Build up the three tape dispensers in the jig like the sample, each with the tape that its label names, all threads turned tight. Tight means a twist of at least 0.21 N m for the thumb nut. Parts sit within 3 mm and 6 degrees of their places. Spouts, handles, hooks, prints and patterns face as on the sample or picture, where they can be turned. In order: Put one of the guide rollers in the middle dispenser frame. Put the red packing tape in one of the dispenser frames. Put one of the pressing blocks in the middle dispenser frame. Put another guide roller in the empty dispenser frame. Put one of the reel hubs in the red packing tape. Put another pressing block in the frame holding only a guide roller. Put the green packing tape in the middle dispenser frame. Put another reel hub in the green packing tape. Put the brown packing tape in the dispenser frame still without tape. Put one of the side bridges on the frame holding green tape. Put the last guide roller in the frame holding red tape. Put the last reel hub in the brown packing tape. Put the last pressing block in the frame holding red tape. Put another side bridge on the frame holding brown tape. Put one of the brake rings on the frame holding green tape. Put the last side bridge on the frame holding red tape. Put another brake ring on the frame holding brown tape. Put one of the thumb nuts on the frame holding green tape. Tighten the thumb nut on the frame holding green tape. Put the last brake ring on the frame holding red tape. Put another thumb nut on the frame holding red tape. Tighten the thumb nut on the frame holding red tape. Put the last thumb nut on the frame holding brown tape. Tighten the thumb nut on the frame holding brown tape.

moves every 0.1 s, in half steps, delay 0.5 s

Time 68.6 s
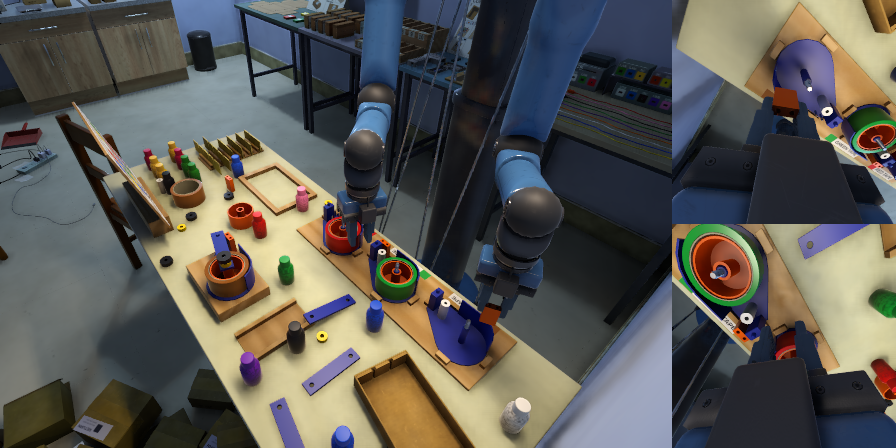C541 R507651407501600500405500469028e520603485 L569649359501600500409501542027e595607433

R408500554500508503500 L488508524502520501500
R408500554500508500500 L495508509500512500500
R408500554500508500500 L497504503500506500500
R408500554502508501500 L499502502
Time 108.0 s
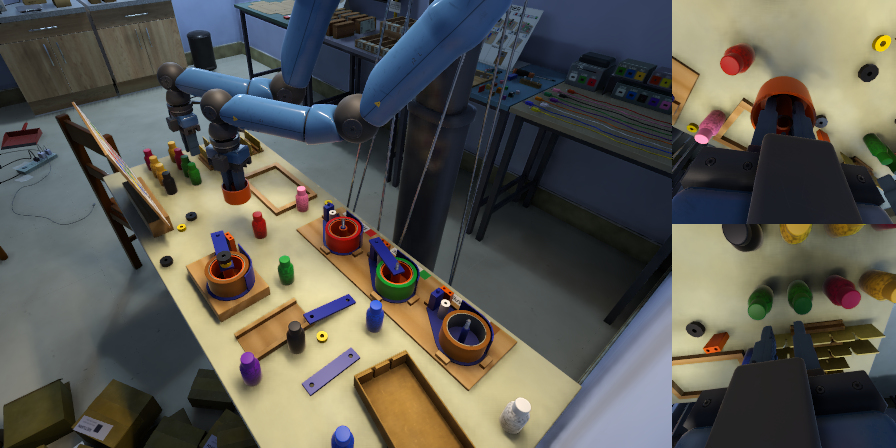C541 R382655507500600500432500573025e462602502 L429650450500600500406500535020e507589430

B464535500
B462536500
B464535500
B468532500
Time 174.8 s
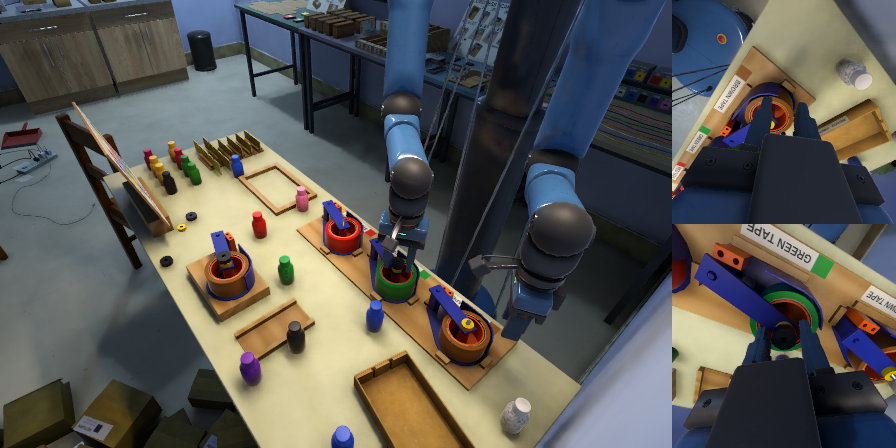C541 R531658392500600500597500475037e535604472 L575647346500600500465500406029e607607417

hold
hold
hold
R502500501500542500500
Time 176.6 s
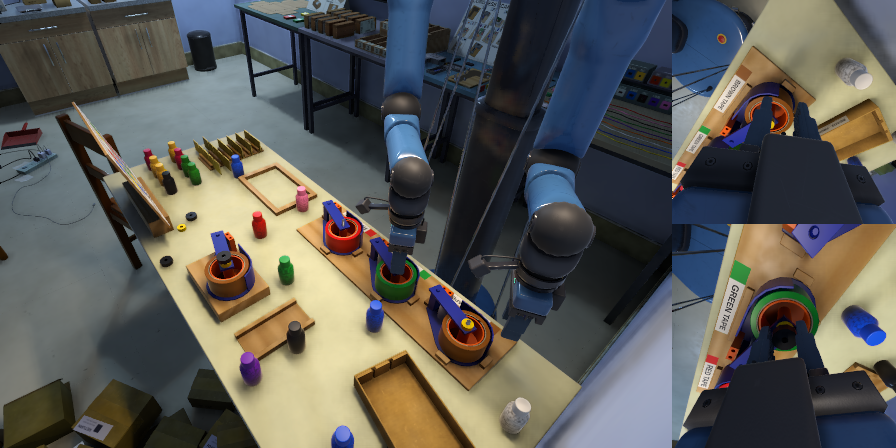C541 R531658392500600500471500404030e535604472 L575647346500600500465500406029e607607417

R501500506501612498500
R502500504501612498500
R503502503500610500500
R502500501500608500500
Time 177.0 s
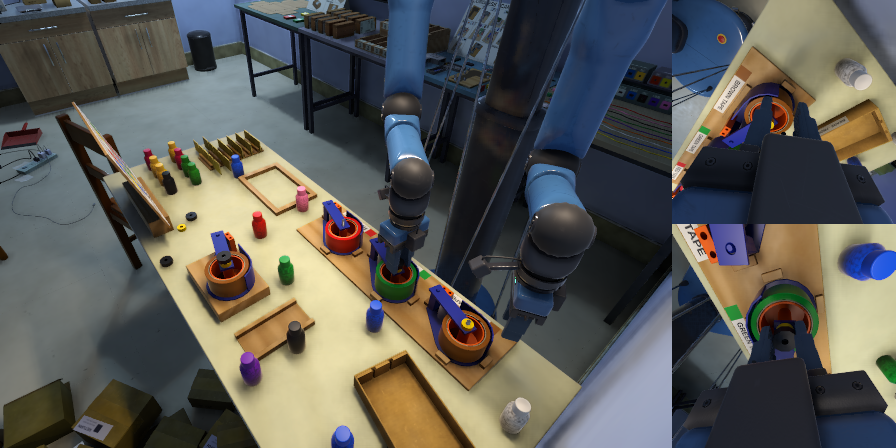C541 R531658392500600500413500450028e535604472 L575648346500600500465500406029e607607417

R502500501501610498500
R502500501501612498500
R502500501500612500500
R500500500500608500500
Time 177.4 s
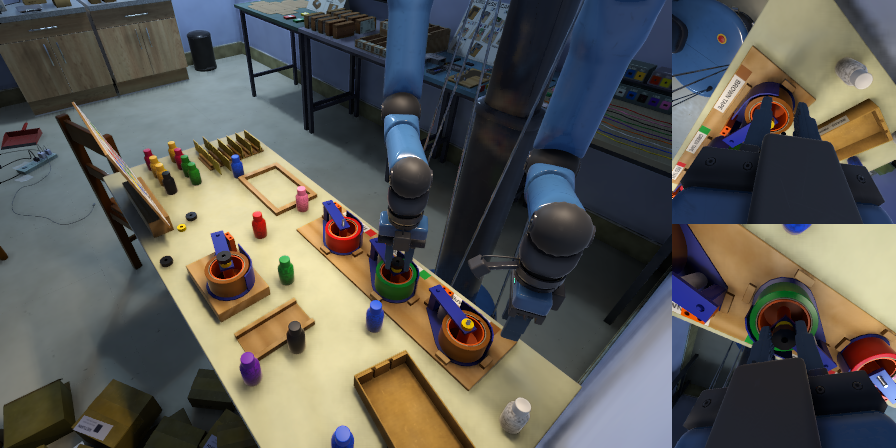C541 R531658392500600500403500526028e535604472 L575647346500600500465500406029e607607417

R498502499500610500500
R498502499500610500500
R500500500500602500500
R500500500502566501500
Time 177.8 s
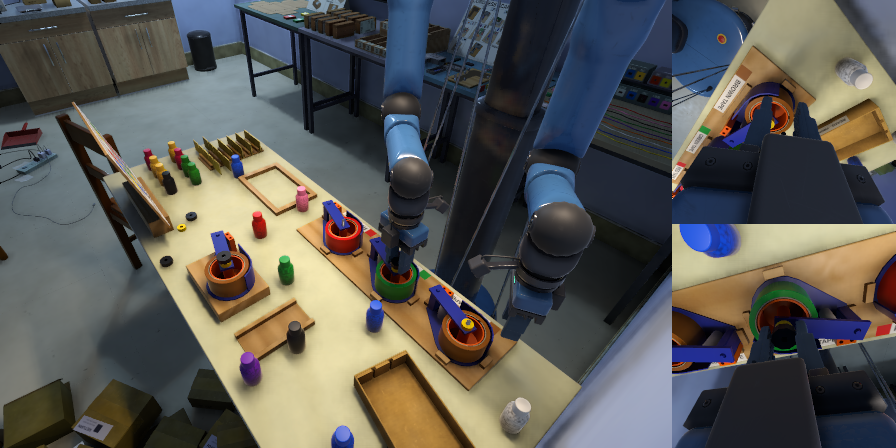C541 R531658393500600500448500586029e535604472 L575647346500600500465500406029e607607417

R499500502502530501500
hold
hold
hold
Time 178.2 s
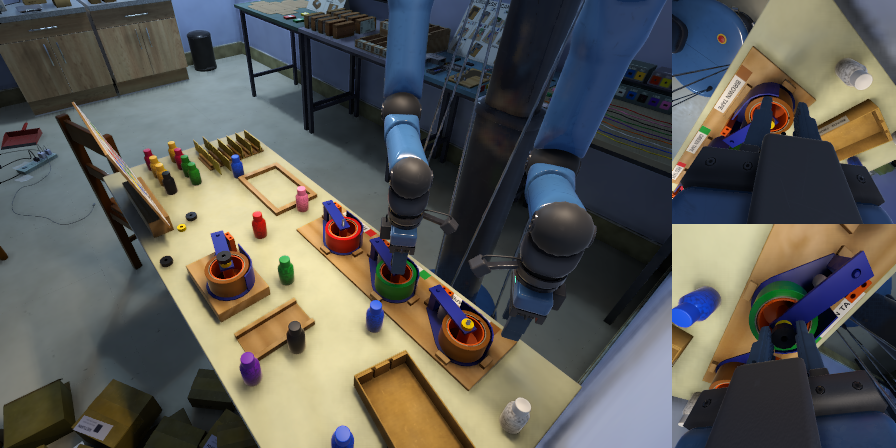C541 R531658392500600500512500599030e535604472 L575647346500600500465500406029e607607417

hold
R499500502500502500500
R500500503500496500500
R500500503500494500500
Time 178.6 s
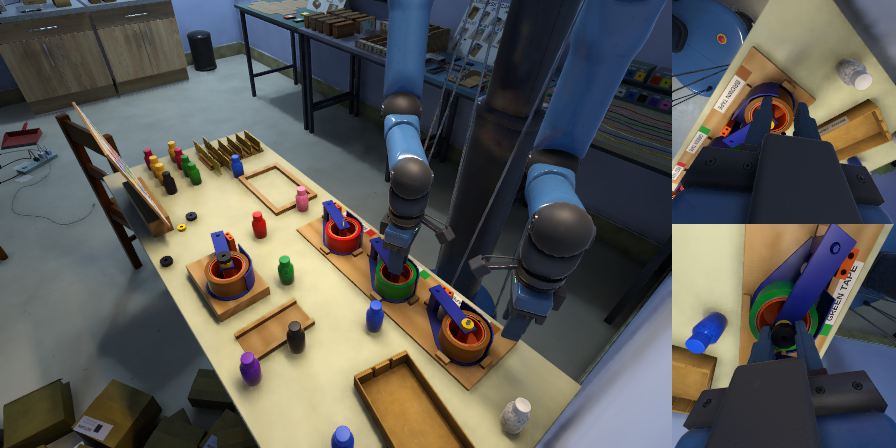C541 R531658392500600500545500589028e535604472 L575648346500600500465500406029e607607417

R499500502499496502510
R497500500499498502509
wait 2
R500498500
R502484501
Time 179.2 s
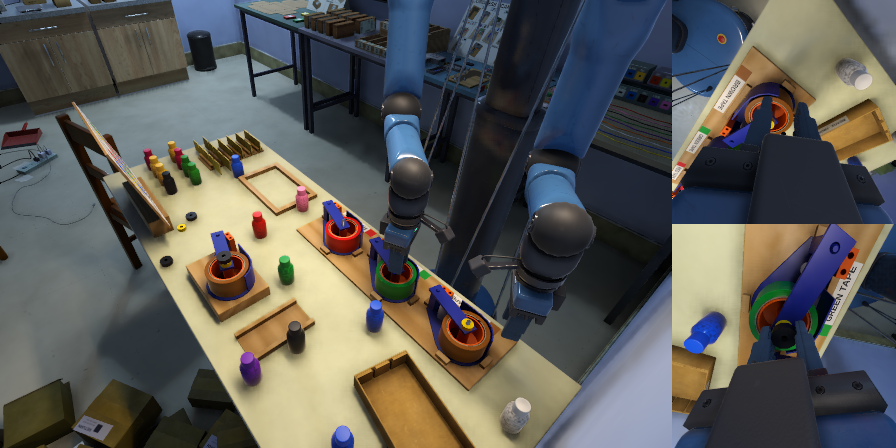C541 R531658393501600500544499590028e535604472 L575647346500600500465500406029e607607417

R502468501
R501450498
R501440498
R500448500
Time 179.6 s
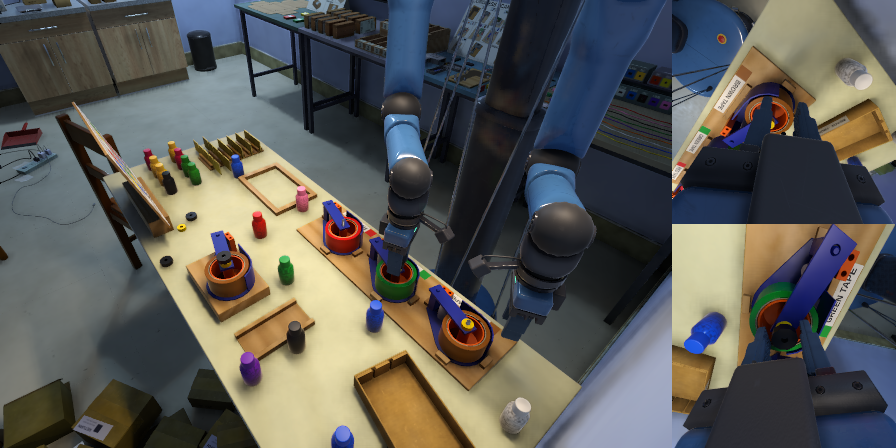C541 R531658393500600500544500590038e535604472 L575647346500600500465500406029e607607417

R500464500
R500480500
R500494500
hold
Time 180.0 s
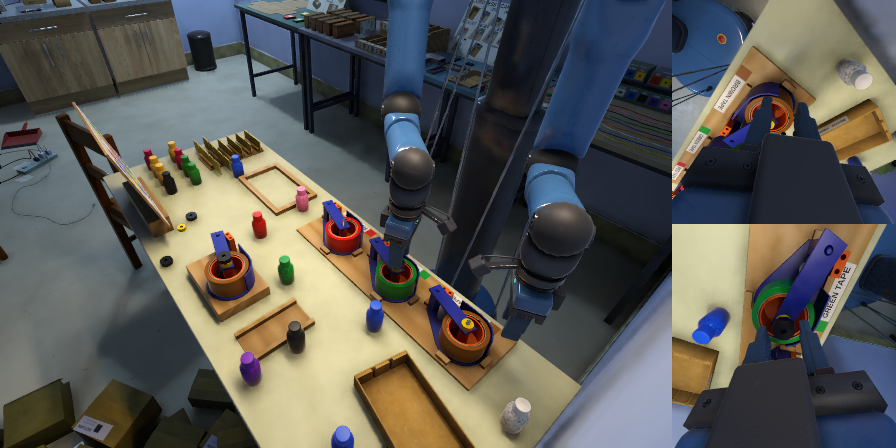C541 R531654393500600500543500590037e535604472 L575647346500600500465500406029e607607417

hold
hold
B504499500
B511498500
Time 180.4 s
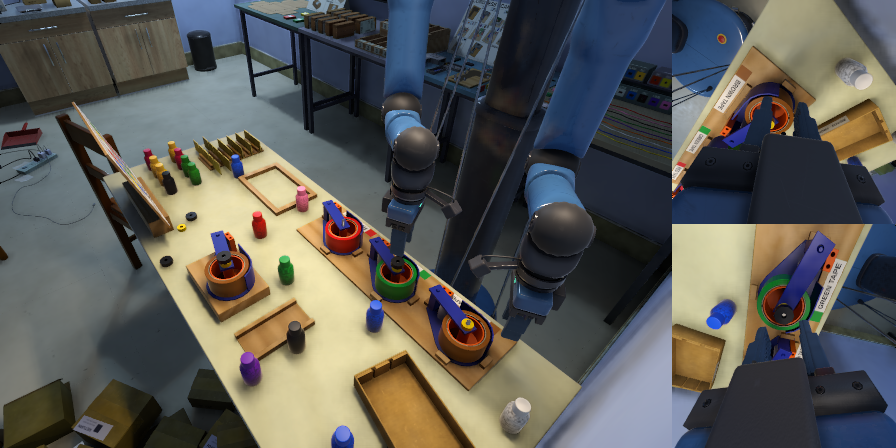C541 R531643393500600500543500590037e535604470 L575647346500600500465500406029e607607417

B519496500
B526495500
B531494500
B534493500
B535493500
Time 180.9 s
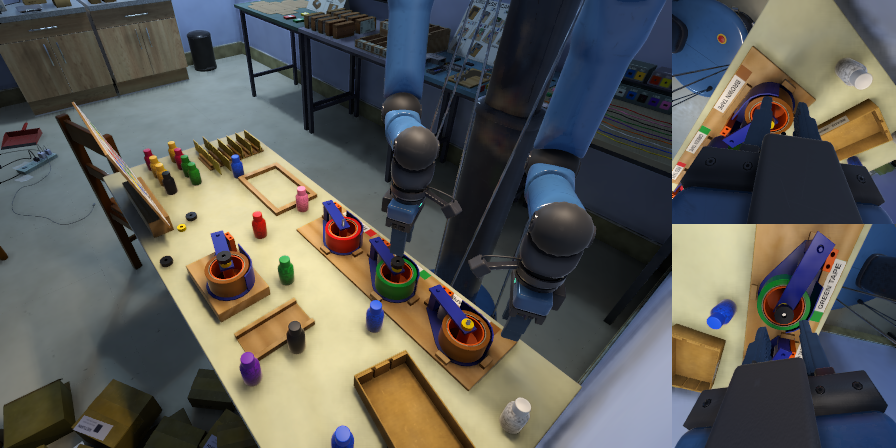C541 R531643392500600500543500590037e535604470 L575647346500600500465500406029e607607417

B533493500
B530494500
B526495500
B520496500
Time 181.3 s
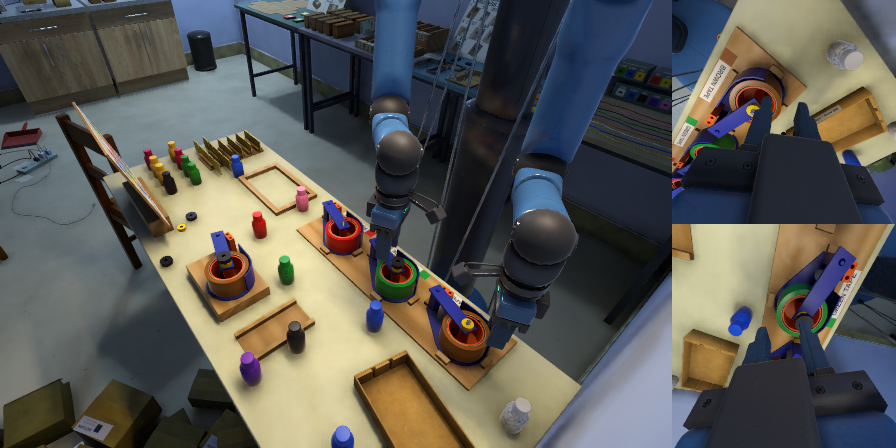C541 R521643387500600500543500590037e525604465 L565647341500600499465499406029e597607412

B513497500
hold
hold
hold
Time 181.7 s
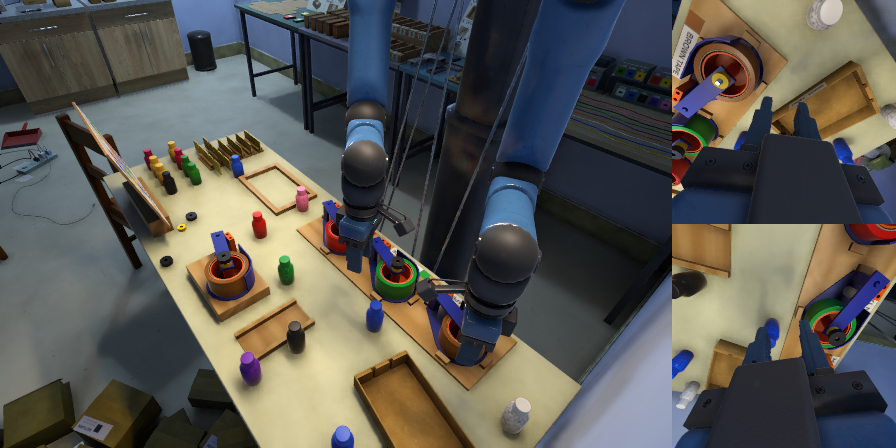C541 R507643380500600500543500590037e512604458 L551648333500600500465500406029e584607404

hold
hold
hold
B500500500
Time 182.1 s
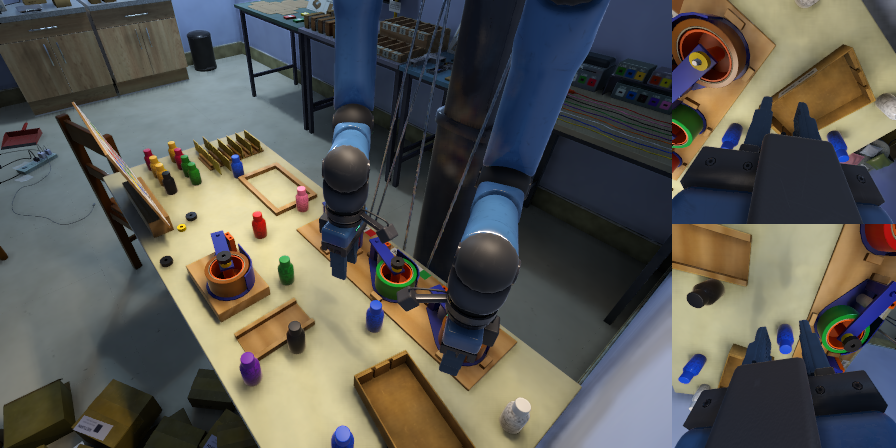C541 R501644377500600500543500590037e506604455 L545648330500600500465500406029e578607401

R500508500e500510500 L500508500e500510500
R503522503e500524500 L503522503e500524500
R503534503e500536500 L503534503e500536500
R500534500e500536500 L500534500e500536500
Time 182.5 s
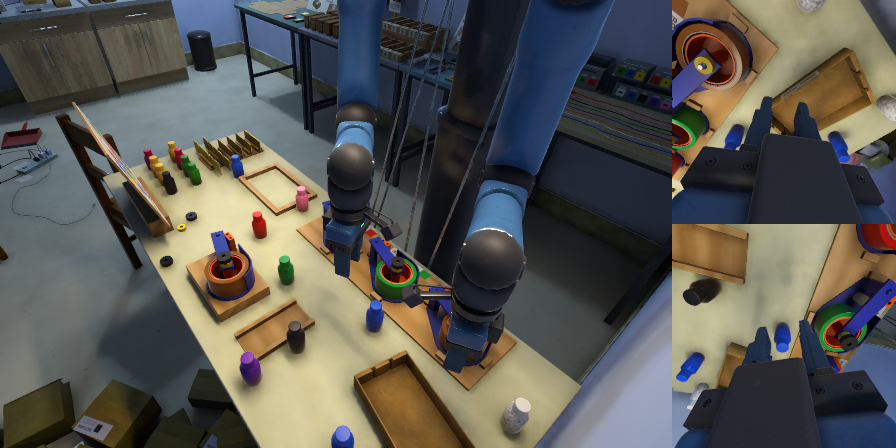C541 R503643377500600500543500590037e506604455 L546647331500600499465499406029e578607402

R498526499e500526500 L498526499e498528499
hold
hold
hold
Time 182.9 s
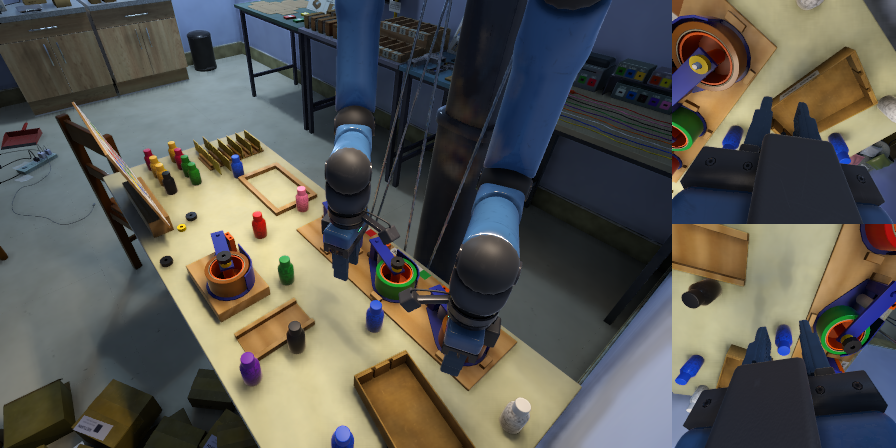C541 R502646377500600500543500590037e506606455 L546650331500600500465500406029e578610402

hold
hold
R488500505500492500500
R472500515500482500500
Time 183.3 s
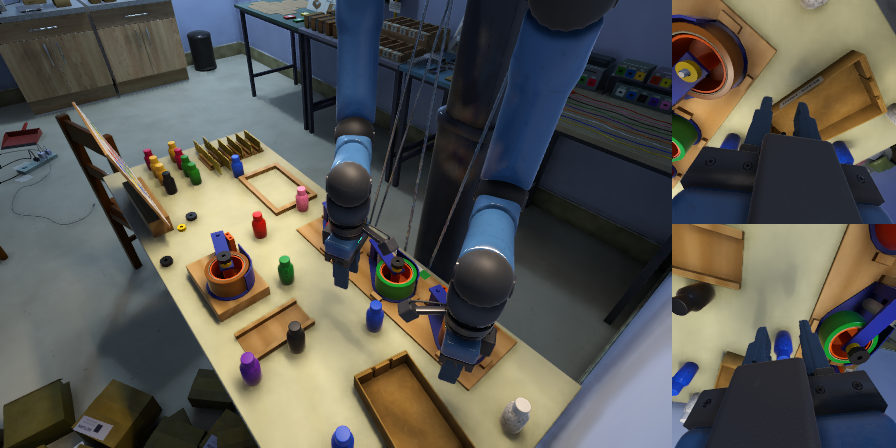C541 R502651377500600500543500590037e507612455 L546656331500600500465500406029e578616402

R448500532500476500500
R422500547500472500500
R410500555500472500500
R408500554502474501500
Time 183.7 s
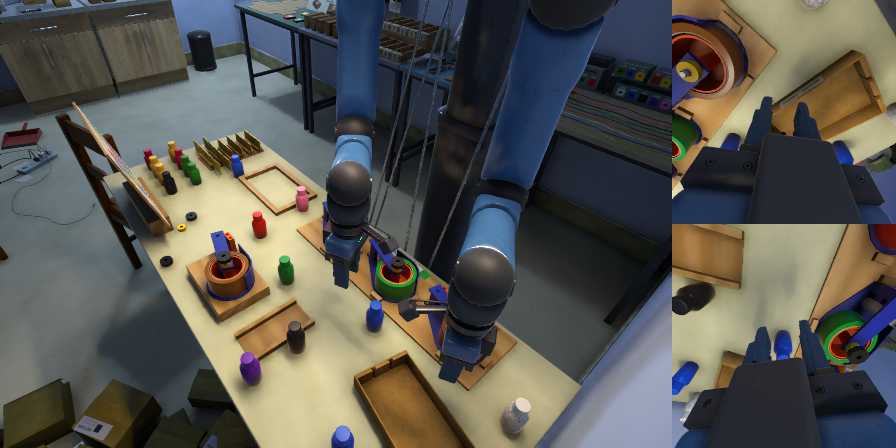C541 R502651377500600500543500590037e507612455 L546655331500600500465500406029e578615402

R408500554500476503500
R407500553501476506500
R406500554501476508500
R406500554502478510500
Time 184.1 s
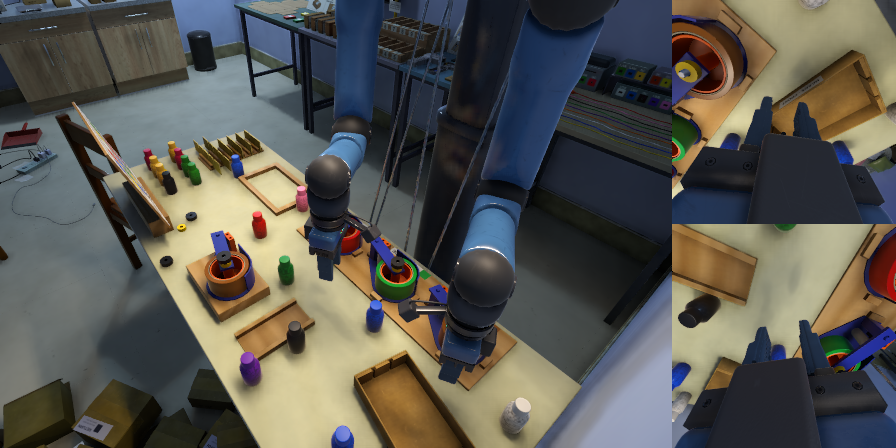C541 R491651384500600500527500596037e504613460 L546656331500600500465500406029e578615402

R406500554501478511500
R404500553501478511500
R404498553500478510500
R405498551498478512500
